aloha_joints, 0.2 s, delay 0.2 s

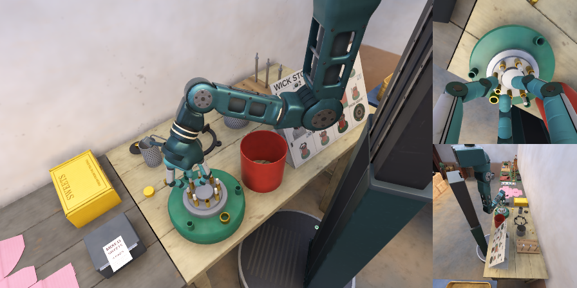R joints -26 -8 120 23 -79 146, 332 170 171, 1 0 -100, -46 -89 -1, 24, tips 0 -20 153, 17 10 152, -18 10 152. Torso joints 842. Base. Camera 85 491 707, 31 -62 -72, -93 -36 -9
[-0.454, -0.139, 2.102, 0.399, -1.377, 2.546, 0.16, 0.000, -0.020, 0.153, 0.017, 0.010, 0.152, -0.018, 0.010, 0.152, 0.842, 0.000, 0.000, 0.000]

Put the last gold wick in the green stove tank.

[-0.079, 0.027, 1.926, 0.711, -1.769, 1.926, 0.16, 0.000, -0.019, 0.152, 0.017, 0.010, 0.152, -0.019, 0.010, 0.152, 0.842, 0.000, 0.000, 0.000]
